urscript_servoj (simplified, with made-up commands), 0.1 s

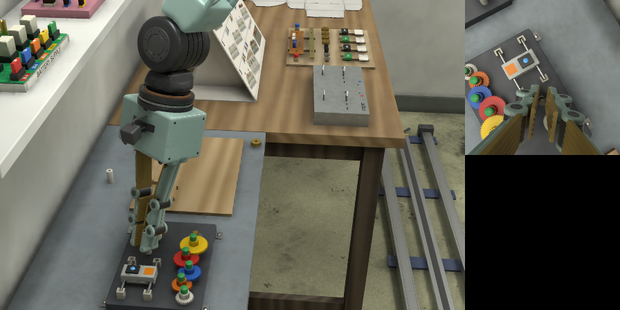R joints 3 35 113 30 26 -81, 783 37 62, 16 21 -96, 79 -61 0, 12. Torso joints 28. Base. Camera 542 870 759, 9 -84 -53, -99 -10 0
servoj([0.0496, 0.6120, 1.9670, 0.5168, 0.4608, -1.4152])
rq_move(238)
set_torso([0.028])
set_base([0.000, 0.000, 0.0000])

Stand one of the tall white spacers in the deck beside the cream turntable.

servoj([0.0494, 0.6192, 1.9703, 0.5278, 0.4506, -1.4276])
rq_move(255)
set_base([0.000, 0.000, -0.0001])
